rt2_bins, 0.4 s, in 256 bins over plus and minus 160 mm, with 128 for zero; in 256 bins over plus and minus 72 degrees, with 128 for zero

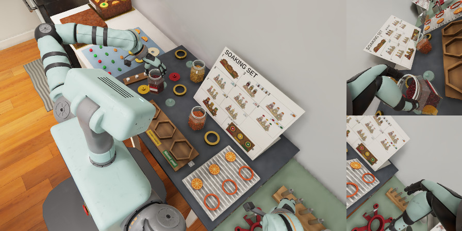R 381 -386 1050, 0 0 -100, 100 -1 0, 81, tips 13 -10 103, 18 89 104, 3 90 105. L 428 325 995, 1 0 -100, -76 65 -1, 55, tips 13 -8 105, 17 -77 107, 3 -75 105. Base. Camera 65 -283 1745, 33 42 -84, 80 -59 2

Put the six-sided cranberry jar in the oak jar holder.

0 128 128 128 128 128 128 0 128 128 128 128 128 128 128 128 128 96 102 129 129 128 99 129 128 128 128 128 128 128 128 128 128 128 128 128
